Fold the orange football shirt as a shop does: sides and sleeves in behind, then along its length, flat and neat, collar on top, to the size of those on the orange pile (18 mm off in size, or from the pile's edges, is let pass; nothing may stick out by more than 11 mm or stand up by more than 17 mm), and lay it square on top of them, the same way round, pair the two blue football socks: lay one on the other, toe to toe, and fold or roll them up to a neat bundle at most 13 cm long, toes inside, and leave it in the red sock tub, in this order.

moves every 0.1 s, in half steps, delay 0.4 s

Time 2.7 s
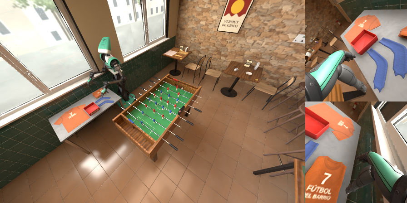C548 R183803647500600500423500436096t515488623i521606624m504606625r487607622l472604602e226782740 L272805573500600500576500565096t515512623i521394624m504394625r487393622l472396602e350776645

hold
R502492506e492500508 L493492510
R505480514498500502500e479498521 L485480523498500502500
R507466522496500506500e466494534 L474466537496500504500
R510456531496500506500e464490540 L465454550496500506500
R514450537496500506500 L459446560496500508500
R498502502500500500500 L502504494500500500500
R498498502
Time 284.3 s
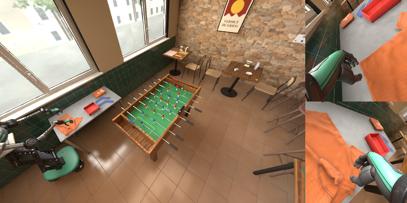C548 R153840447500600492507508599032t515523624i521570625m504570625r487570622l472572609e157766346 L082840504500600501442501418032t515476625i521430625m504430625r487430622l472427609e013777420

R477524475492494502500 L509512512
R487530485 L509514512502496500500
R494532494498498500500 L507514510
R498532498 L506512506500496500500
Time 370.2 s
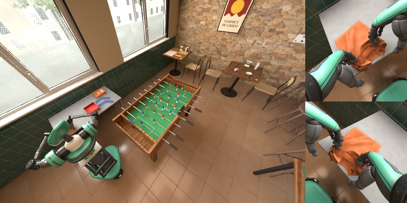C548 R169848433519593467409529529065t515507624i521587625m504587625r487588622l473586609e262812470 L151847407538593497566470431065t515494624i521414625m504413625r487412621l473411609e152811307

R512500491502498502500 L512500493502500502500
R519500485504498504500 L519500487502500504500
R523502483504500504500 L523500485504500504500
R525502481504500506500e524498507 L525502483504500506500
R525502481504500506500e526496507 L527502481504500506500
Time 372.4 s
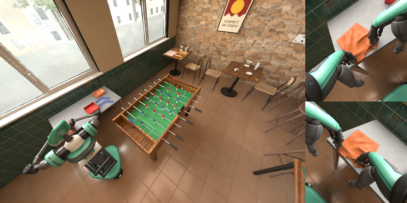C548 R181845425504598478406511532065t515507624i521587625m504587625r487588622l473586609e274811473 L163844399521598505571489430065t515494624i521414625m504413625r487412621l473411609e154810295

R479484525511500513500 L473486511505500514500
R481490523509500510500 L475490511505500512500
R487494513 L484494505
hold
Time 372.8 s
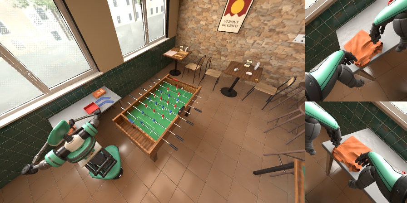C548 R178839428493599489406497534065t515507624i521587625m504587625r487588622l473586609e274810473 L159838400506599511572503431065t515494624i521414625m504413625r487412621l473411609e154809295

hold
L502500500
hold
hold
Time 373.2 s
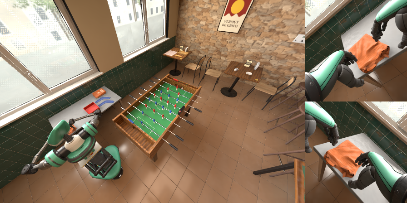C548 R174837433486599493406489534065t515507624i521587625m504587625r487588622l473586609e275810474 L154836402499599514571510431065t515494624i521414625m504413625r487412621l473411609e154809295

R500506500500502502500t500495500i500504500m500504500r500504500l499507499 L500504500502498500500t500505500i500494500m500494500r500495500l500495499
R500510500500504504500t500490500i500510500m500510500r500510500l499511497 L500508502504498500500t500511500i500488500m500489500r500489500l499491497
R502514500500506504500t500485500i500515500m500515500r500515500l499514495 L502514502506498502500t500515499i500485500m500484500r500486500l499489495
R500516502500506506500t500485499m500515500l500511495 L502518502506498502500t500514499i500489500m500486500r500486500l499489495
R500520502500506508500r500509499l500508496e510506501 L502520502506496502500i500493499r500491500l500493496
R500522502500508508500i500504499 L502522504508496502500i500497499l500494497e502506492
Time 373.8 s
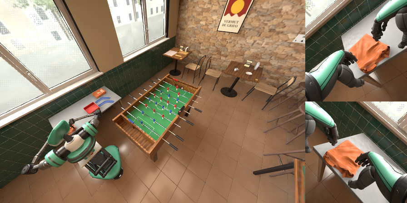C548 R174838433485599494407488535069t515505624i521589625m504589625r487590622l472590609e275810473 L154837402499599515572511432071t515496625i521410625m504410626r487410622l473408608e154809295

R500524502500508508500r500503500 L500524504510496503500
R498524502499508510500 L498524504510496503500
R498526502501508510500 L500526502508496502500
R500528502502508508500 L500526502508496502500
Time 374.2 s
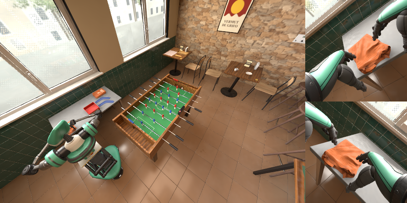C548 R174842433481598494409484539096t515489623i521603625m504605626r487605622l472603603e277812473 L154841403497598520573515434096t515512623i521396625m504394626r487394622l473399604e155811293

R500528502500506506500 L500526502506496504500
R498526502500502504500 L500526502
R498524502502500502500 L498524502502500502500
R498522502502500502500 L496522502502500502500
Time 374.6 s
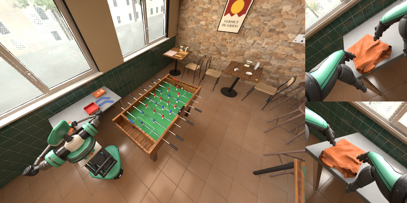C548 R173847433474596496413478544096t515488623i521606624m504606625r487607622l472604602e279816472 L154846404495596526575521437096t515512623i521395624m504394626r487393622l472396602e156814291

R498520502502500502500 L496520502502500502500
R498518502 L498520502502500502500
R498514502502500502500 L500516502
R500512500 L500510502
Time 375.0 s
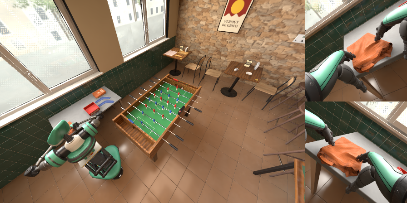C548 R173853434471596497414476545096t515488623i521606624m504606625r487607622l472604602e280819472 L153852405492596528575524438096t515512623i521395624m504394626r487393622l472396602e157817291

R500506500 L500506500
hold
hold
hold
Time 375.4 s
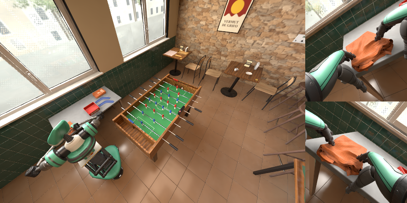C548 R172856434470595498415474545096t515488623i521606624m504606625r487607622l472604602e280820471 L153855405491595529575526439096t515512623i521395624m504394626r487393622l472396602e158818291

hold
R500502500 L500500500
L500502500
R500504500
L500502502
R498502500 L500502502
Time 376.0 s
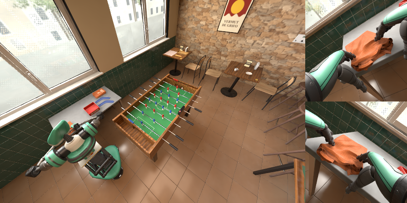C548 R172857434470595498415474545096t515488623i521606624m504606625r487607622l472604602e281820471 L153856405491595529575526439096t515512623i521395624m504394626r487393622l472396602e158818291

R498502500 L500502500
R500504500 L500502500
L500502500
R500500500
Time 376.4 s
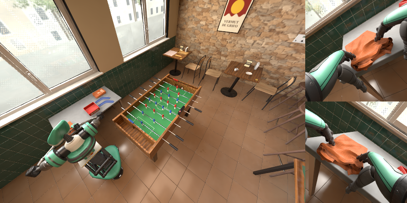C548 R172858434470595498415474545096t515488623i521606624m504606625r487607622l472604602e280821471 L153857406491595529575526439096t515512623i521395624m504394626r487393622l472396602e158819291

hold
hold
R500500500 Lm501500499
hold
hold
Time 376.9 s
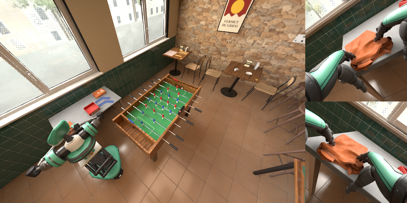C548 R172858434470595498415474545096t515488623i521606624m504606625r487607622l472604602e280821471 L153857406491595529575526439096t515512623i521395624m504394625r487393622l472396602e158819291

hold
hold
Lm500500501
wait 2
R500500500 L500500500
R500502500 L500502500m499500500
hold
R498504500 L500502502
L500502502
R500504500
R500502498
R500502498 L500502500
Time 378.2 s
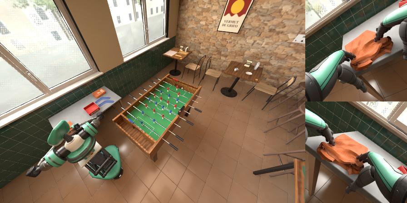C548 R172859434470595498415474545096t515488623i521606624m504606625r487607622l472604602e280821471 L152858406491595529575526439096t515512623i521395624m504393625r487393622l472396602e158819291

R500502500
R500502500
R500502500
L500502500m501501500
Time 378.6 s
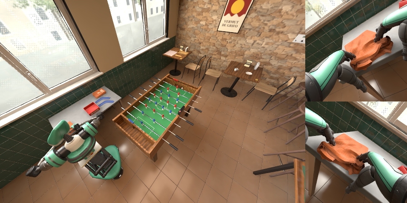C548 R171860434470595498415474545096t515488623i521606624m504606625r487607622l472604602e280822470 L152858406491595529575526439096t515512623i521395624m504393625r487393622l472396602e158819291

hold
R498502500
hold
hold
Rm501500500
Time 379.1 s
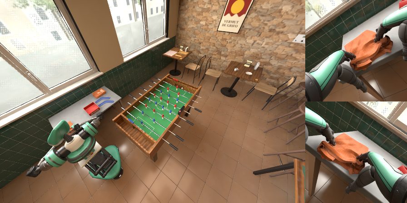C548 R171860434470595498415474545096t515488623i521606624m504606625r487607622l472604602e280822470 L152858406491595529575526439096t515512623i521395624m504393625r487393622l472396602e158819291

hold
Lm500501501
L500502502
hold
R500502500 Lm499501500
hold
R500502498 L502502500500500500500
R502502496500500502500 L504504498502502502500
R506504492502502502500 L506504494m500502500
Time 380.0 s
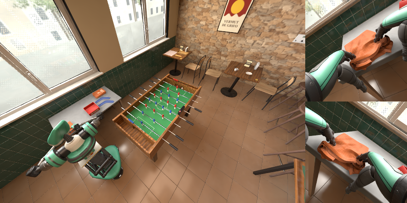C548 R171860434470595498415474545096t515488623i521606624m504606625r487607622l472604602e280822470 L152858406491595529575526439096t515512623i521395624m504393626r487393622l472396602e158820292

R510504491502502502500m499500500 L508504490502502502500
R511504489502502504500 L508504490502502504500
R513506487504502504500 L511506489504504504500
R515506485504504504500 L513508489504504504500m500503501
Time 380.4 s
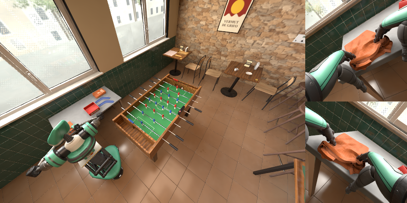C548 R172861434469595498415473545096t515488623i521606624m504607625r487607622l472604602e280823470 L153859406490595530574528438096t515512623i521394624m503393625r487393622l472396602e159820291

R517506485504504506500 L513508487504504504500
R517508483504504506500m500498500r501499500 L515506487504504504500m501503501
R517510483506504506500 L515508487504504506500m501504501
R517510481506504506500i500499500 L513510485504504506500
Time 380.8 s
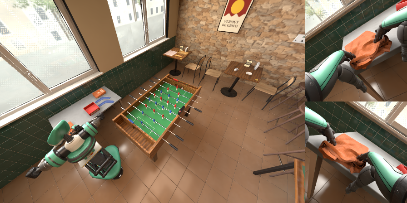C548 R174862431466594501417469546096t515488623i521606624m504608625r487607622l472604602e282825469 L155860404487594533571532437096t515512623i521394624m504393625r487393622l472396602e160820287

R517508483504502504500 L515510485504504504500m500505501
R517510483504502504500m500497501r500499500 L515508487504502504500m500505502
R517510485504504504500 L515510487504502504500m500506502
R515510485502504504500m500496501 L513510489504504504500
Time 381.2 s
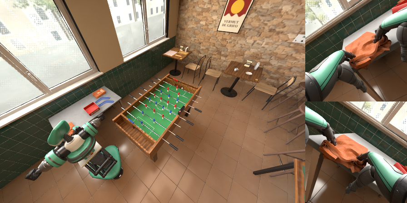C548 R177863428461592506420463547096t515488623i521607624m504608625r488607622l472604602e283828468 L157861401484592536568537437096t515512623i521394624m504392625r487393622l472396602e162820283

R513510485502502504500 L511510489502504504500m499507501
R511510487502502502500i501498501m500495501 L508510490502502502500
R508510490502502502500r499499500 L508508492502502502500m499508501
R506510492m500494501r499498500 L506508494
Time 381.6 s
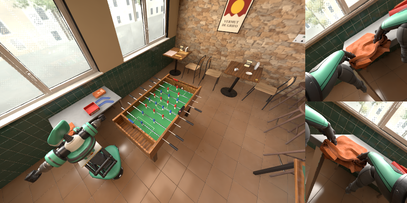C548 R181864425457590510423458548096t515488623i521607624m504608625r488607621l472604602e285831466 L160862399481590540565542437096t515512623i521394624m505391625r487393622l472396602e164820280

Lm500508501
R502508498500500498500i500497501m500493502r500498501 L500506498m500508501
Lm500509501
Ri500496501m500493502
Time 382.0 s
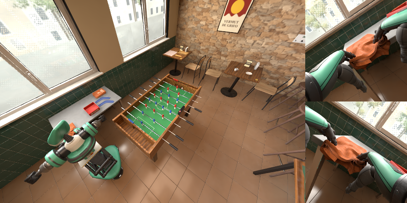C548 R183865423454588512425454548096t515488623i521607624m504608625r488608621l472604602e285832465 L162863397478588543562546436096t515512623i521394624m504392625r487393622l472396602e165820278

Ri499496501r500498501 Li501501501m500509502
Ri499496501m500492501 L500506498498500498500
Ri499495501
Ri500494501m500492501
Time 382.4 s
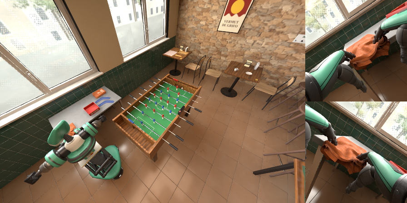C548 R183865422453587513426453548096t515488623i522606624m504608625r487607621l472604602e286833465 L162863397478588543562547436096t515512623i521394624m504393625r487393622l472396602e165820278

Ri500494502
Ri500493502m500492501 Li500499500
Ri500492502
Ri499491502
Ri499491502m500493502 Li499500500
Ri499491502
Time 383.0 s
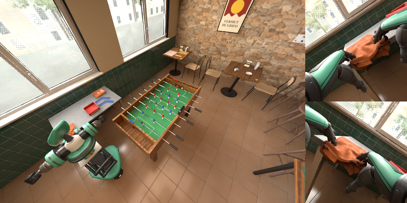C548 R183865422453587513426453548096t515488623i521603625m504606625r487607622l472604602e286833465 L162863397478587543561547436096t515512623i522395624m504393625r487393622l472396602e166820277

Ri500490502
Rm500494501
Rm500495501
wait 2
Rm500496501r500501500
hold
R504510502498500496500m500496500 L496508498500500500500m499509501
R506512504502500500500 L494510494502500502500
R508514506504500502500m500497500 L492510492504500506500
R506514506506500504500i499492502 L494512492506498508500
R504514506508502508500 L494512496508498508500
R502516504509502510500m499498501 L494512498509500510500
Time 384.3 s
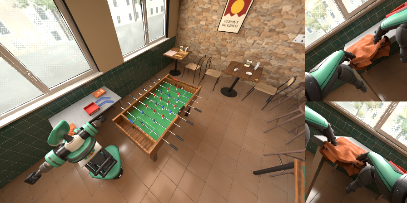C548 R183864422452587514427452548096t515488623i521600625m505605626r487607622l472604602e286833465 L162863396477587544561548437096t515512623i521394624m504394625r487393622l472396602e166820276

R500516504511500511500m499499501 L496512500511500513500i501500500m499506501
R498514504513500513500i498492501 L496512500513498515500m500504501
R498514504513500515500 L496510502513498517500
R498512504515502515500m499500500e498508494 L496508504515500517500i500499500m500502501
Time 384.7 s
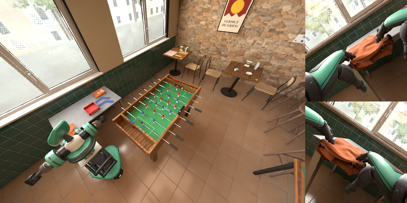C548 R184865423447583518430445545096t515488623i522599626m505604625r487607622l472604602e288834464 L161864395472583548558555439096t515512623i521394624m504396625r487393622l472396602e167821275

R496510506515502517500m499501499 L494506506515500519500m500501501
R494508506515500519500 L494506506515500519500m500500501
R496508506515500519500m500502499 L494504506517500519500m500499500
R494506508517500519500 L494502506517500519500m500498499
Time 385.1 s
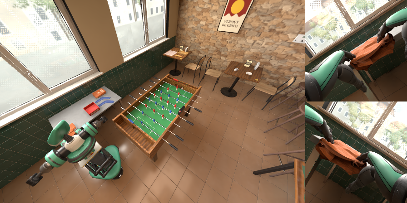C548 R184867424437573527438432538096t515488623i520598626m504604626r487607622l472604602e289836462 L161865396461573557549568446096t515512623i522395625m504398626r487393622l472396602e170825274

R494504506517500519500 L492500506517498521500m500497499e501518514
R492502506517500519500i500497501 L492500506517498521500m500496499
R492500508515500519500 L492500508515500519500
R494498508515500517500i500499500 L494500508515500517500
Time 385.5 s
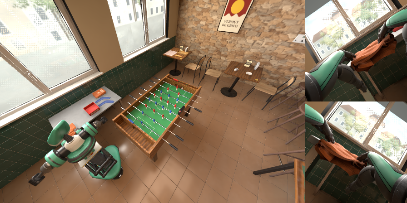C548 R182867425428560535448420530096t515488623i520594626m503605625r487607622l472604602e289839460 L159866397452559565539580455096t515512623i522394624m504398627r487393622l472396602e172829276

R494494506511500513500i500501500 L496496506511500513500
R494490506506500508500i501511498 L496490506506500508500
R494486506504500504500i501513497e492492504 L494486508504500504500
R496484506504500502500i501511497e492492506 L496484508502500502500
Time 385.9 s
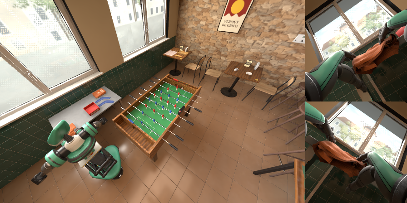C548 R180867427420544541460410520096t515488623i520592627m503606625r487607622l472604602e287841459 L157865399444544571526590465096t515512623i521394624m504394626r487393622l472396602e173833279

R496484506502500502500 L498482506502500502500
R496484504502500502500 L498484504502500504500
R496482504 L496484504
R498486502502500502500 L498486504502500502500
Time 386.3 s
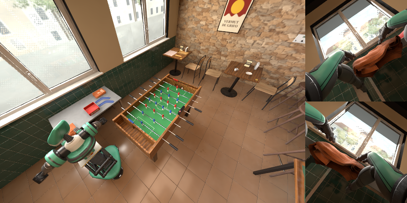C548 R179864428418538543465407515096t515488623i521602625m503606625r487607622l472604602e286840459 L156862400442537573521593470096t515512623i521394624m504394625r487393622l472396602e172834280

R500492502 L498490502
R500496500
hold
hold
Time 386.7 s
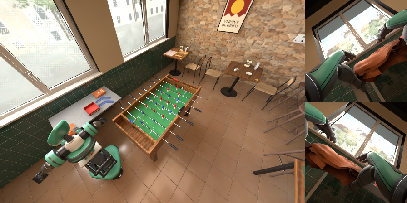C548 R178861429417536543467407514096t515488623i521606624m503606625r487607622l472604602e286839460 L155859401441535573519594470096t515512623i521394624m504394625r487393622l472396602e172833280

hold
hold
hold
hold
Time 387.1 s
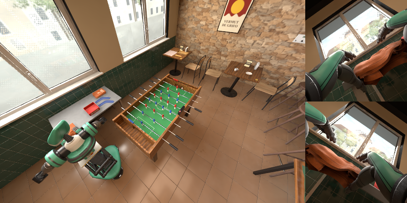C548 R178860429417535543467407514096t515488623i521606624m503606625r487607622l472604602e286839460 L155858401441535573519594471096t515512623i521394624m504394625r487393622l472396602e172833280

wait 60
R502504498502500504500 L502502498502500502500
R502506498506500508500 L504506498506500506500
R502510496507498510500 L504510498509500510500
R502510496509498512500 L504510496511502511500
R502508498511498515500 L504510498511502513500
R502506500511498515500 L502506500511502515500
R500504500511498515500 L500504502511500515500
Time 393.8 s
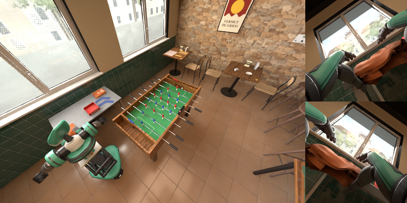C548 R178861429416531544471405511096t515488623i521606624m503606625r487607622l472604602e285840459 L156859401440531574516595474096t515512623i521394624m504394625r487393622l472396602e172835282

R496502500511500515500 L498502504511500513500
R494500502509500510500 L498502504509500510500
R496500502508500508500 L498500504508500508500
hold
